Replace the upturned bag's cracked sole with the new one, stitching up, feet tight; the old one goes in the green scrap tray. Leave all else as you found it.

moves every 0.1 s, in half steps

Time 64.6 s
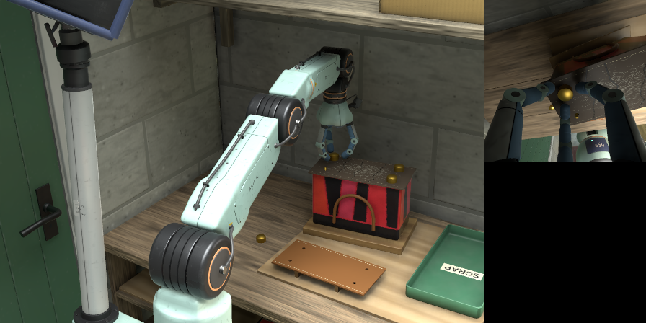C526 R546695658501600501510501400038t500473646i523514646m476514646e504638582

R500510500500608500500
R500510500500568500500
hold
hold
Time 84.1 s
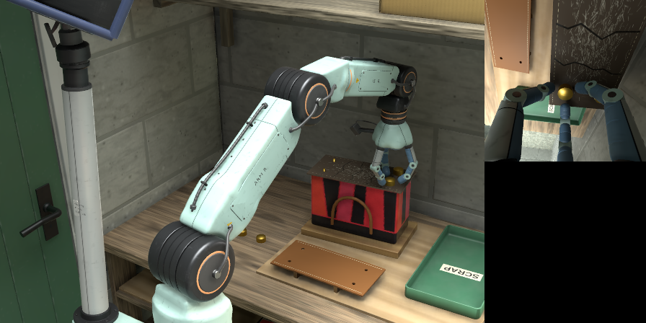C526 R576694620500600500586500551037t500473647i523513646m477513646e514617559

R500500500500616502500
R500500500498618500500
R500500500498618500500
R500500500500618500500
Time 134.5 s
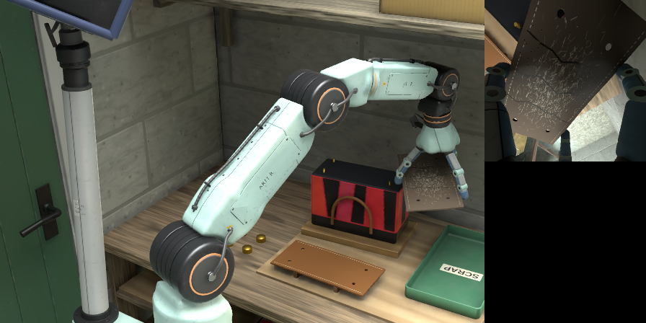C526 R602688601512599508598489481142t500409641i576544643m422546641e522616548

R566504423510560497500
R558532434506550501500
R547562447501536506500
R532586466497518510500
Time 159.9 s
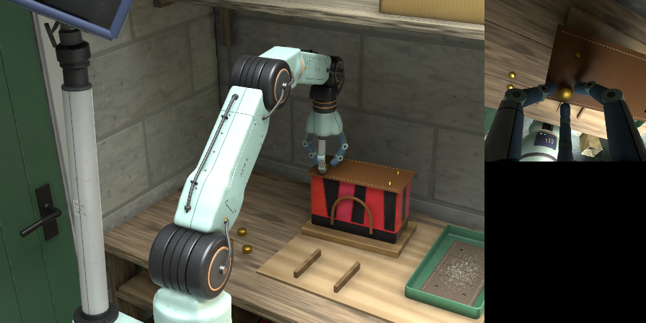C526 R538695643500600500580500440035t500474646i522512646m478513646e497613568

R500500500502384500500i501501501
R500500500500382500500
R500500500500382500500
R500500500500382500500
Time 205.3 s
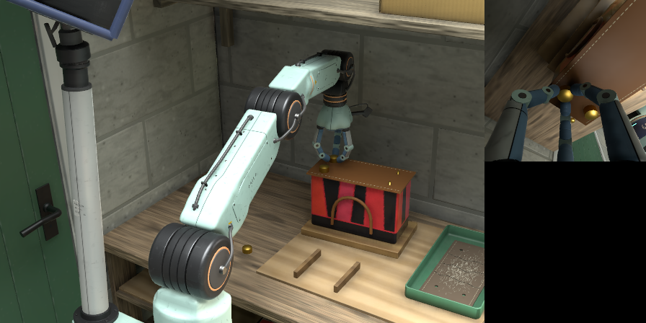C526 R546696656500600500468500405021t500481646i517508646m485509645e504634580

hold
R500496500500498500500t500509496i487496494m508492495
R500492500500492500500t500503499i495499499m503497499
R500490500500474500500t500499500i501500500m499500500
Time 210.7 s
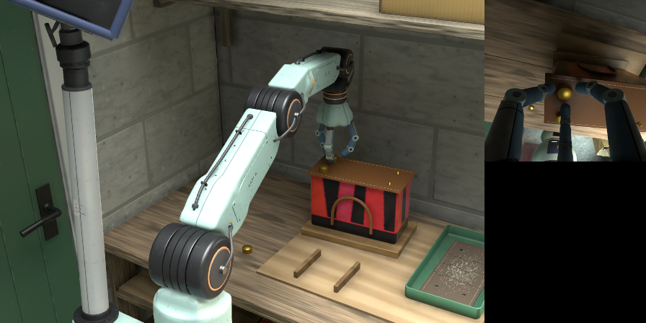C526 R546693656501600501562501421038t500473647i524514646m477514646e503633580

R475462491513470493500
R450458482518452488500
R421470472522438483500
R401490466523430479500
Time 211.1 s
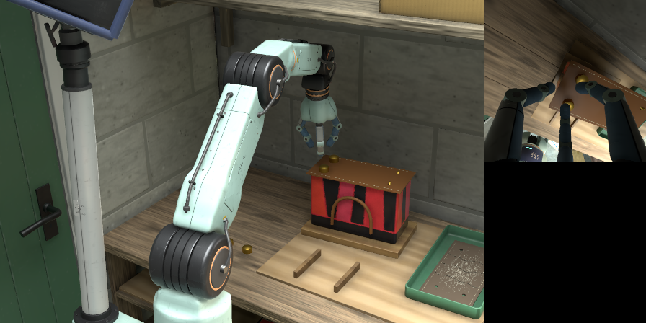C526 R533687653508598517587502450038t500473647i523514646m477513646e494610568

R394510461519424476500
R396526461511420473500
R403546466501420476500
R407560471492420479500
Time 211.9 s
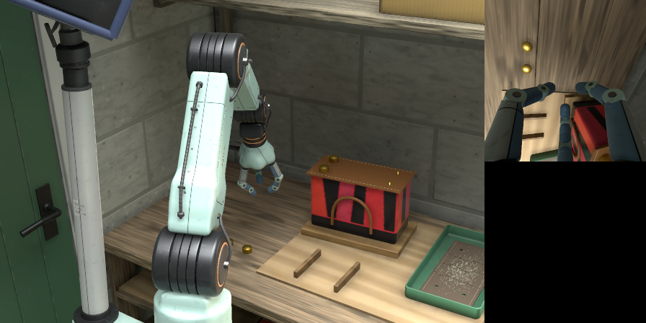C526 R494710640507597522576480562037t500473647i523513646m477513646e477596557

R424582477483424492500
R424582479485422494500
R432574480487428494500
R440566481488438497500
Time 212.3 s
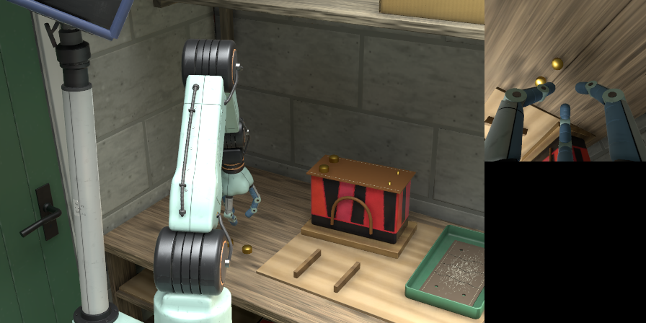C526 R479727635503599514531486594037t500473647i523513646m477513646e473602565

R453550486490452499500
R471532490494468499500
R487516494498484500500
hold
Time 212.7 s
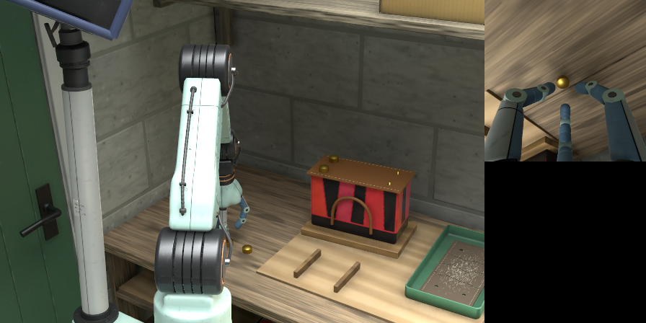C526 R473733633502599511511489599037t500473647i523513646m477513646e470605570

hold
R500500500
R500502500498500500500
R500512500494500501500
R502524502488500503500
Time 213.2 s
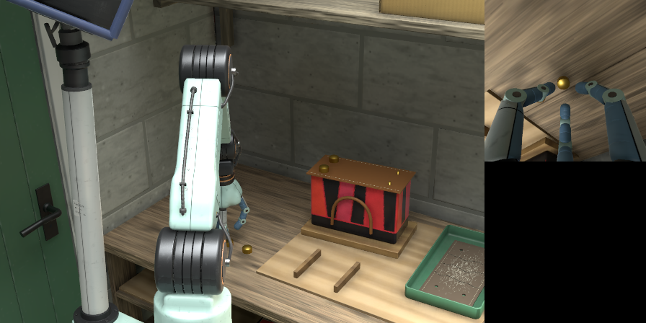C526 R473734633501600508511492599037t500473647i523513646m477513646e471606571

R502534504486500502500
R502538502488500503500
R502534500494500501500
R500526498
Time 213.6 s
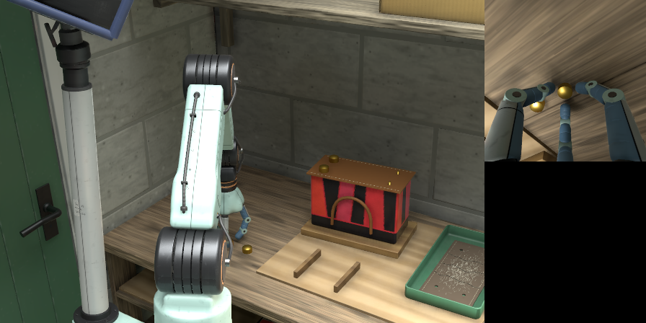C526 R473742633500600500511500599037t500473647i523514646m477513646e471613577

R500514500
hold
hold
Rt500511500i491495500m508495500
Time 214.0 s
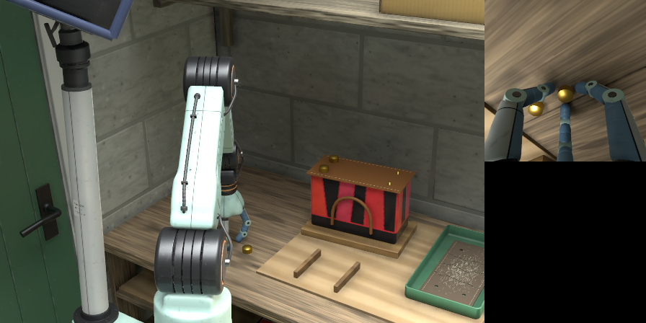C526 R473743633500600500511500599037t500473647i523513646m477513646e471614578

Rt500503499i497498499m502499499
Rt500507497i492495497m508495497
Rt500511496i487492494m514492494
Rt500512496i487492494
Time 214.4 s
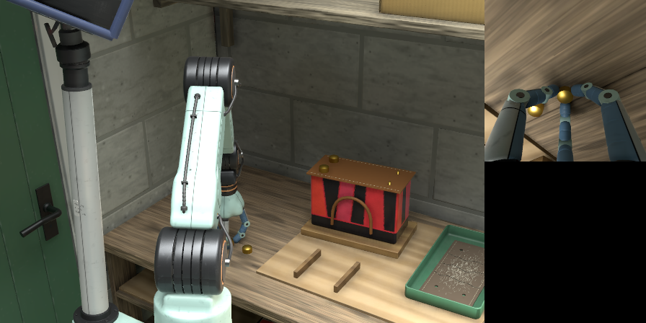C526 R473744633500600500511500599022t500481645i517509645m484509645e471614578

Rt500508498i490495497m509495497
Rt500509496i489494495m510494495
Rt500509496m511493495
hold
hold
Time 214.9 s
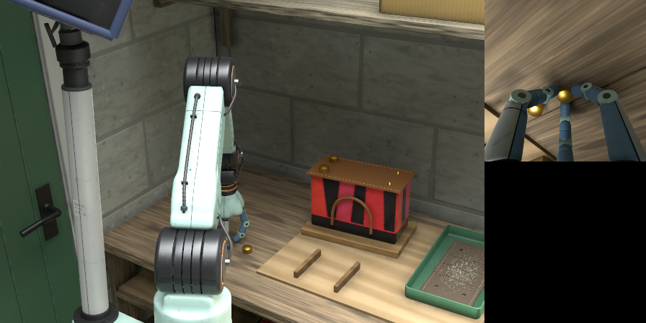C526 R473744633500600500511500599021t500481646i516509645m484509645e471614578

R500492500502498500500
R500476500504494498500
R508454499506486497500
R524430499511472495500
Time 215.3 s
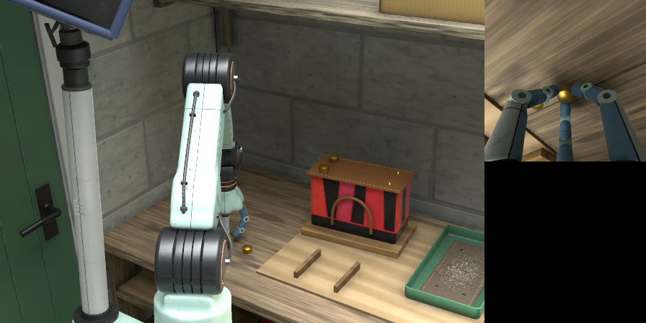C526 R474739633501600503506497600021t500481646i516509645m484509646e471610575

R546412500513458493500
R567406498513448490500
R577408497512444487500
R581408498512442483500
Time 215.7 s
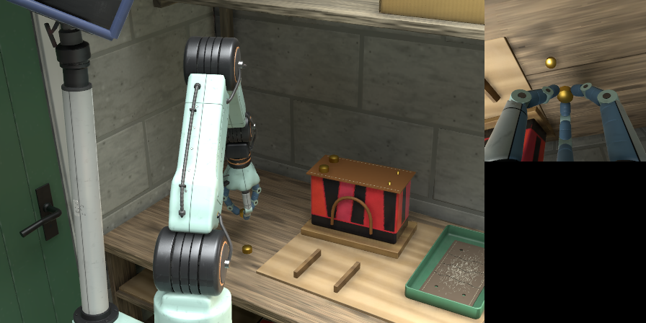C526 R487719633505599514470488595021t500481646i516509645m484510646e475599561

R581406500510442481500
R581406500509442479500
R583410498507442479500
R587414498507440479500
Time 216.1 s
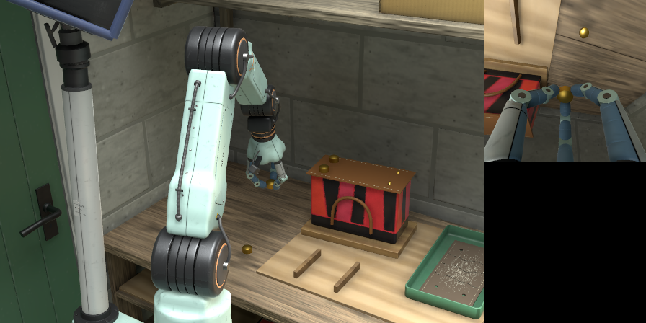C526 R505699633511596524431490572021t500481646i516509645m484510646e478591548

R595426499503440478500
R605442500497438477500
R615460502490438481500
R621480502484440484500
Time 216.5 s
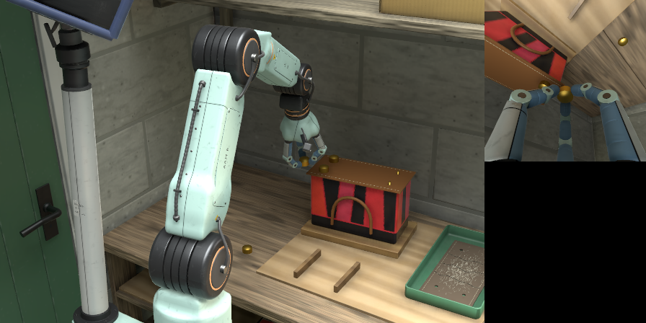C526 R527686633513595528406502534021t500481646i516509645m484510646e483591545

R625494503482442486500
R625500503481442488500
R625502501481440490500
R625502501481442492500
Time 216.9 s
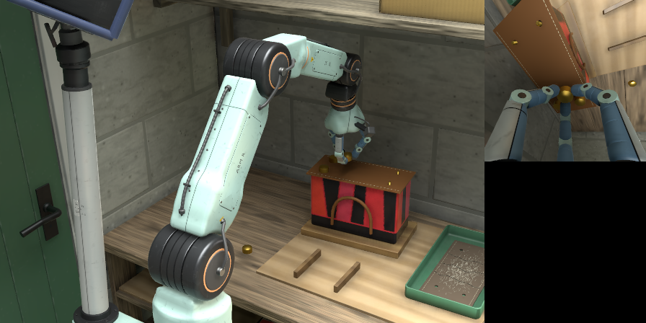C526 R554685633510598519401512490021t500481646i516509645m484510646e498601554

R621502502483444492500
R614502504485446492500
R592500503489456495500
R566500502492468497500
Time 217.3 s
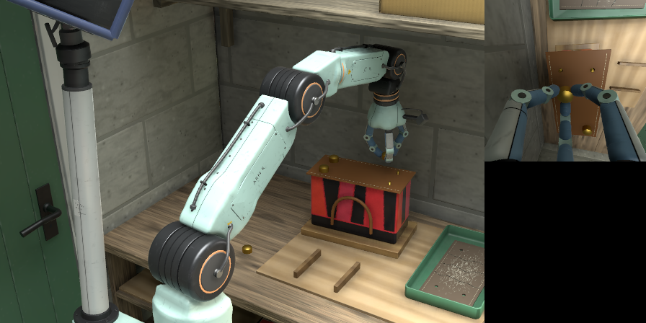C526 R576685633508599511412512455021t500481646i516509645m484510646e514620563

R540500501496480498500m511492493
R518500500498492498500
R504498500
hold
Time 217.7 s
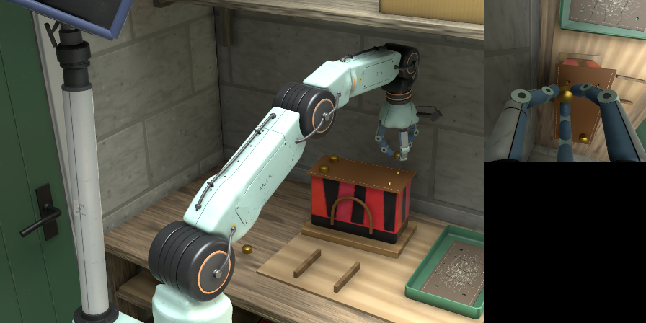C526 R583686633508599509418512444021t500481646i516509645m484509645e518627565

hold
R502516502496498503500
R502534502491496509500
R504542502491496509500
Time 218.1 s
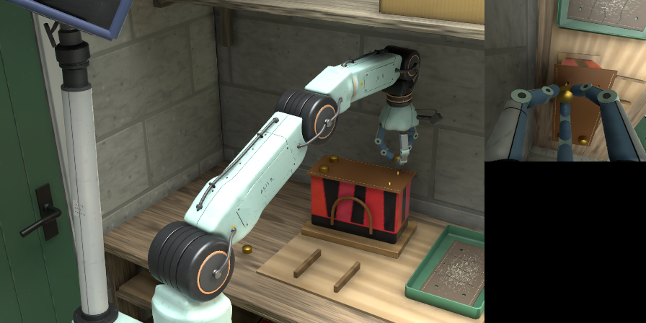C526 R583689633505600506418507443021t500481646i517509645m484509645e520633567

R502536502
R500528500498500502500
R498518500
R500512500
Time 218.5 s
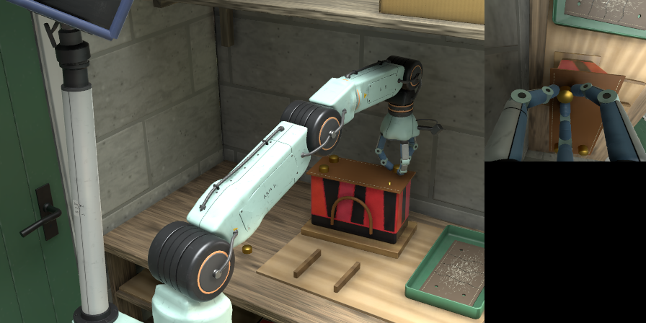C526 R583695634503600503419504442021t500481646i517509645m484509645e522639569

hold
hold
hold
R500500500502546502500
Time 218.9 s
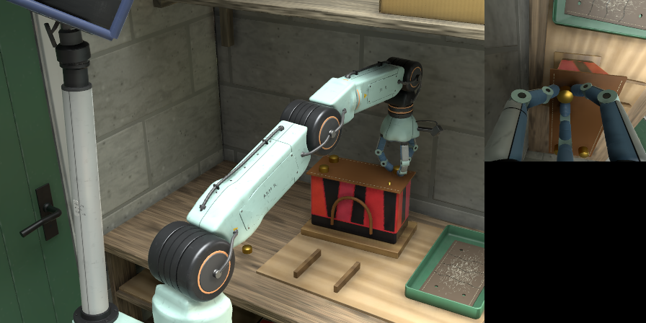C526 R583696634503600503416504446021t500481646i517509645m484509645e522638569

R500500500502592502500
R500500500502610502500m511493494
R500498500502614504500
R500498500503614504500
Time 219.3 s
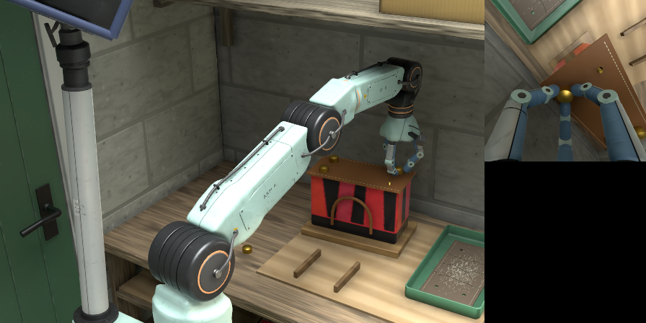C526 R583696634503600503403502524021t500481646i517509645m484509645e522639569

R500498500503614504500
R500498500502614502500
R500500500502612504500
R500498500503612504500
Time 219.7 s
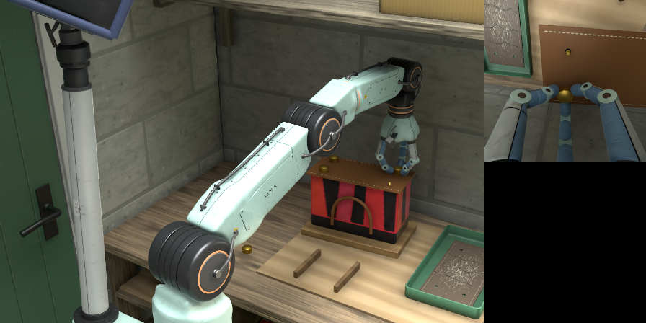C526 R584696634503600503454499589021t500481646i517509645m484509645e522639569

R500498498503612504500
R498498500502614502500
R498498500502614504500
R498498500503614504500
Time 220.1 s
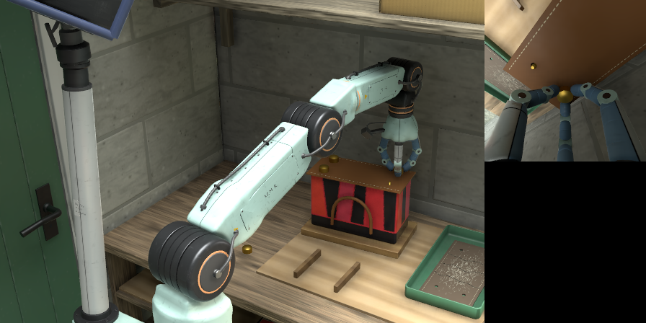C526 R584696634502600503535497594021t500481646i517509645m484509645e522639569

R500498500503614504500
R500498500502614502500
R498500500502612502500i488495494
R498498500503614504500
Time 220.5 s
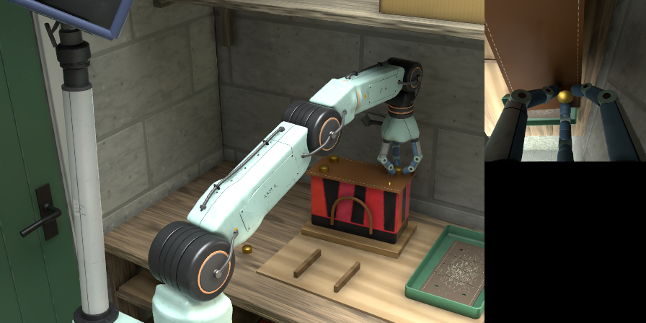C526 R583696634503600503593496536021t500482645i516510645m484510645e522639569

R500498500503614504500
R500500500502612502500
R500498500502612502500
R500498500504614502500
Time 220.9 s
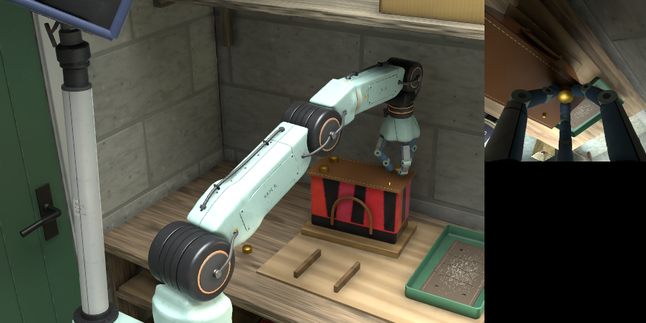C526 R583696634503600503593498464021t500481645i516510645m484510645e522639569

R500498500504614502500
R500498500503614504500
R500500500503614504500
R500498500502612502500
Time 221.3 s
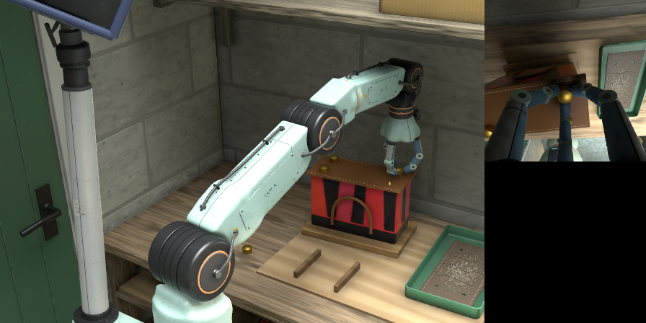C526 R584696634502600503534502406021t500481646i516510645m484509645e522638569

R500498500502612502500
R500500500502612504500
R500498500503606504500
R500498500502568502500
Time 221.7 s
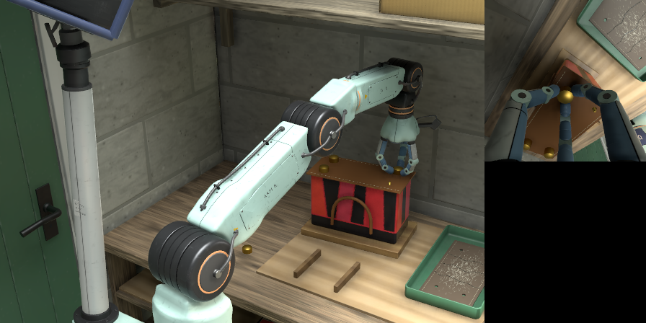C526 R584696634502600503449504414021t500481646i516510645m484509645e522639569

hold
hold
hold
R500496500500498500500t500505498i494496497m505496497
R500492500500492500500t500499500i499500500m501500500
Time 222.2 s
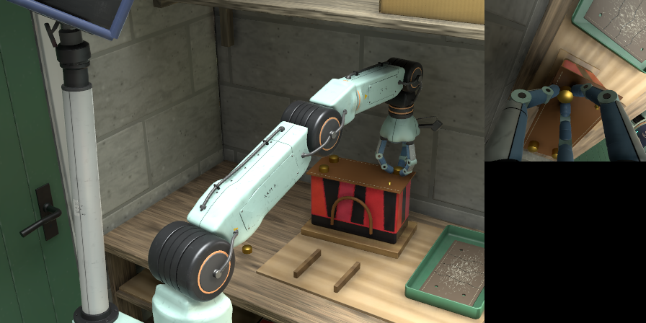C526 R583696634503600503446504416022t500481646i516510645m484509645e522639569

R500490500500474498500t500498500i502501500m498501500
R500488500500452498500t500496500i503502500m497502500
R498492500498422498500t500496500i504502500m497502500
R500502500497396496500t500496500
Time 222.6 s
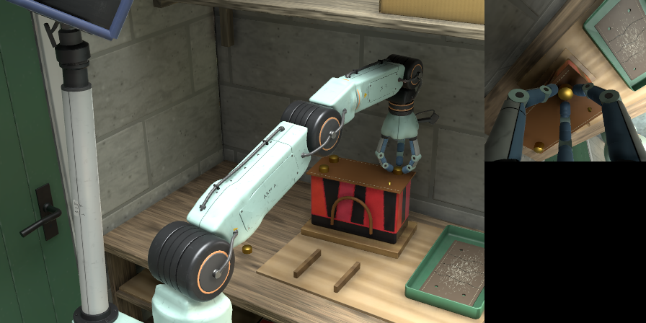C526 R583694634503600503479504402029t500477646i519512646m481511645e522639569

R500502502497384496500t500497501i503501501m497502501
R500500500498384498500t500497501i503501501m497502501
R500500500498384498500
R500500500497382496500
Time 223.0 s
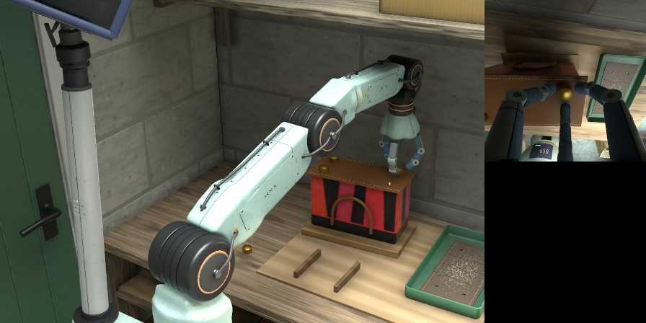C526 R583694634502600503561501421036t500474647i522513647m478513646e522639569

R500500500497382496500
R500500500498384498500m499500500
R500500498498384498500
R500500500498384496500
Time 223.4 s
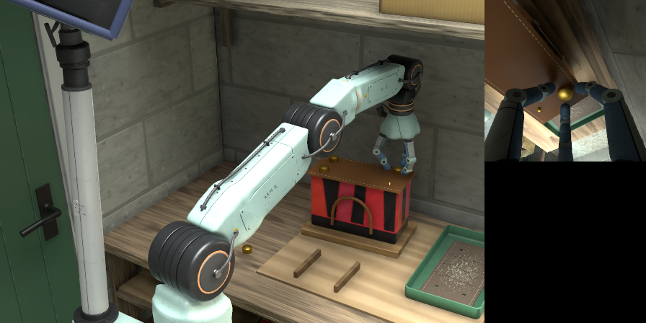C526 R583695634502600503599498485037t500474647i523513647m477513646e522640569

R500500500498382496500
R500500500497382496500
R500500500497382496500
R500500500496384498500
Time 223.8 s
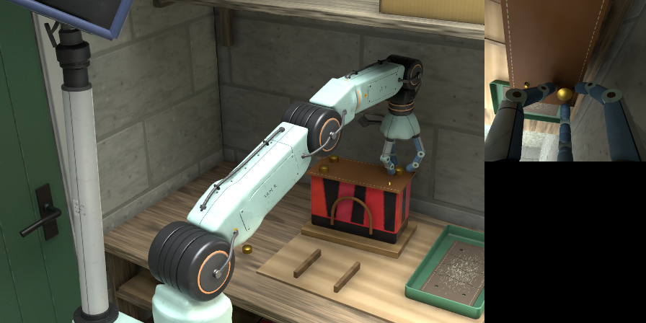C526 R583695634503600503567496574037t500474647i523513647m477513646e522639569

R500500500496382498500
R500500500498382496500
R500500500498384496500
R500500500497384496500
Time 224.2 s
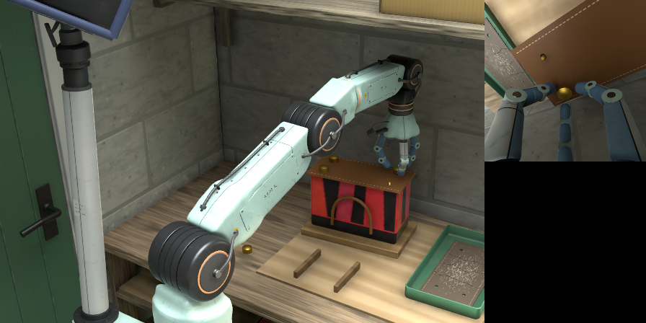C526 R583694634503600503486497599037t500474647i523513647m477513646e522639569

R500500500497384496500
R500500500498384496500
R500500500498382498500
R500500500496382498500
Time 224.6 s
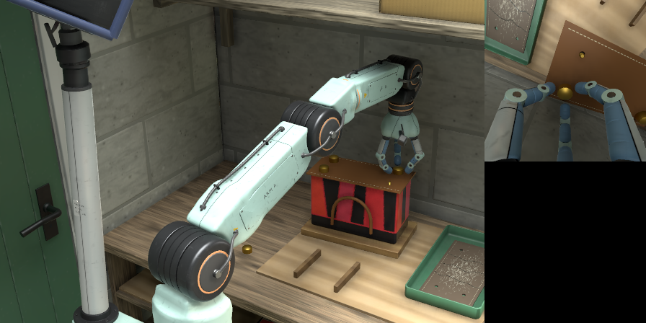C526 R583694634503600503415501552037t500474647i523513647m477513646e522639569

R500500500497384496500
R500500500498384496500
R500506500498382496500
R500510500498390496500
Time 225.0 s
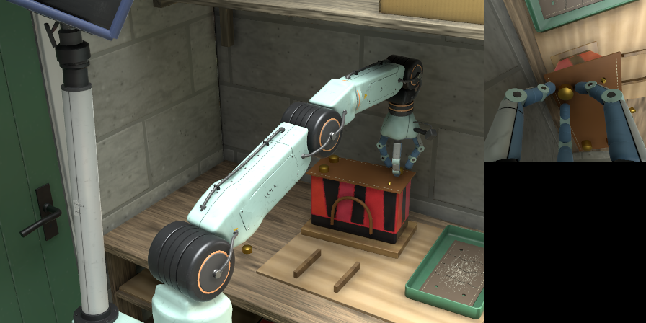C526 R583695634503600503405504469037t500474647i523513647m477513646e522639569

R500508500498430498500
R500502500
hold
hold
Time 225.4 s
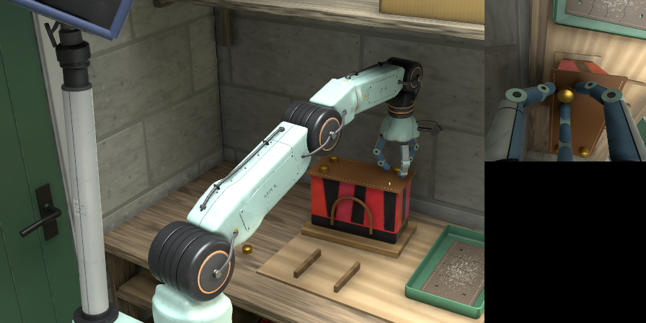C526 R583696634503600503419504442037t500474647i523513647m477513646e522639569

Rt500511500i491494500m510495500
Rt500504499i495497498m504498499
R500500500500502500500t500504500i496498500m503498500
R500500500500506500500t500501500i499500500m504498500
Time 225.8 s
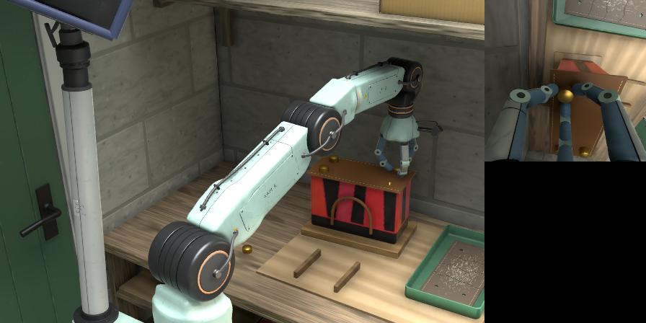C526 R583696634503600503418504443027t500479647i519511647m481511646e522639569

R500500500500518500500t500500501i500500501m503498500
R500500500500536500500m504498500
R500500500502570502500t500503498i496497498m503498498
R500500500504602502500t500507497i491495496m507496497
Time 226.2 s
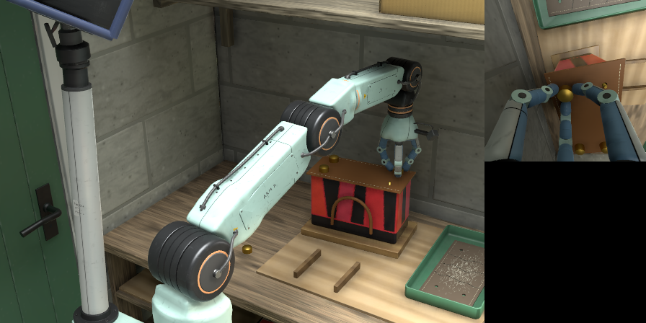C526 R583696634503600503402504479024t500480647i518510647m484510646e522639569

R500500500503616504500t500508497i490495496m507495496
R500500500502618504500t500508497i490495495m508494495
R500500500502618504500t500509496i489494494m510493494
R500498500502616504500t500510496i487493494m511492494
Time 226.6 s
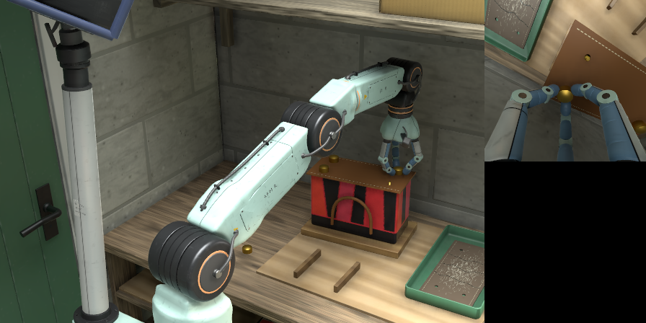C526 R584696634503600503422501562021t500481646i517509646m485510646e522639569

R500498500503618504500t500512495i486493493m512491493
R500498500504618502500t500513494i485492492m514490492
R498498500502618502500
R498498500502618504500
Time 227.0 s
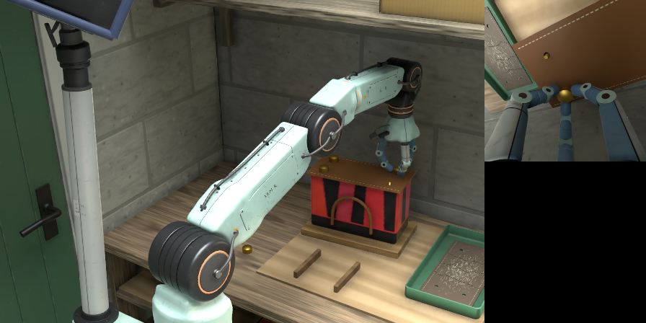C526 R584696634503600502498498600021t500481646i516509646m485510646e522639569

R498498500503618504500
R498498500503620504500
R498498500503620504500
R500498500504618502500
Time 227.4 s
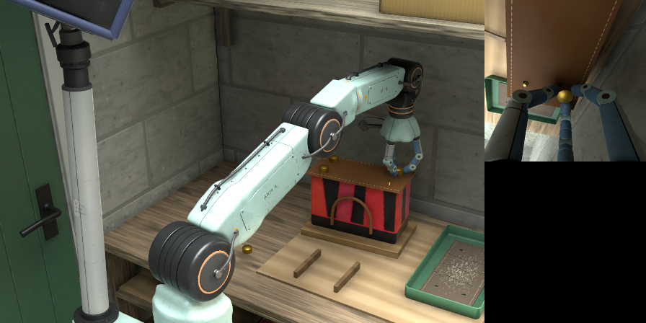C526 R584696634502600503577496564021t500481646i516510646m485510646e522640569

R498498500504618502500
R498498502503618504500
R500498502503620504500
R500498502504618502500
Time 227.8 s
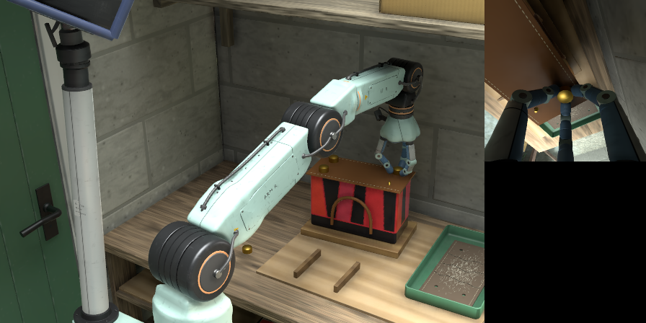C526 R583696634502600503598498482021t500482646i516510646m485510646e522639569

R500498500504620502500
R500498500503618504500
R500498500502620504500
R500498500502618504500
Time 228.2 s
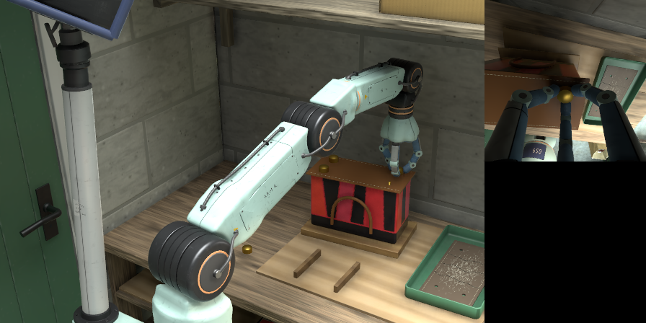C526 R583697634502600503548501412021t500481646i516510646m485510646e522639569

R500498500504620502500
R500498500504618502500
R500498500502620502500
R500498500502610504500
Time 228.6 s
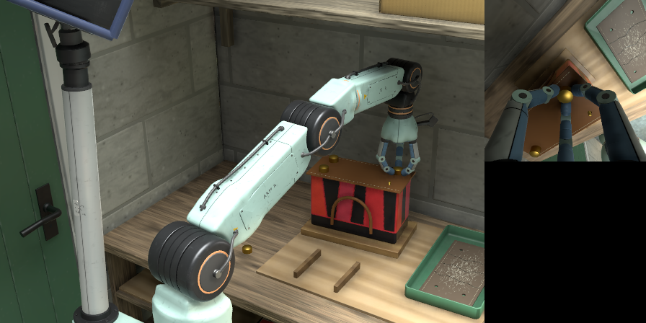C526 R583697634503600503473504404021t500481646i516509646m485510646e522639569

R500498500502568502500
Rt500510496i487493494m511491494
R500498500500504500500t500508497i490495496m509492495
Rt500509496i489495495m510491494
